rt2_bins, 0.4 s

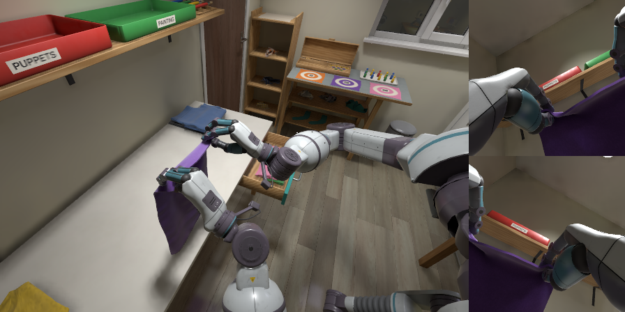R 717 -120 1213, 95 12 -28, 29 -1 96, 0, tips 18 50 151, 32 65 154, 5 68 154. L 722 78 1216, 95 -11 -29, -29 0 -96, 0, tips 22 -47 153, 31 -67 155, 6 -61 152. Base. Camera 434 352 1649, 28 -68 -68, -91 -41 4

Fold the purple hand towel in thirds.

0 101 124 133 128 119 128 255 128 128 128 128 128 128 128 128 128 101 124 134 127 119 128 255 128 128 128 128 128 128 128 128 128 128 128 128
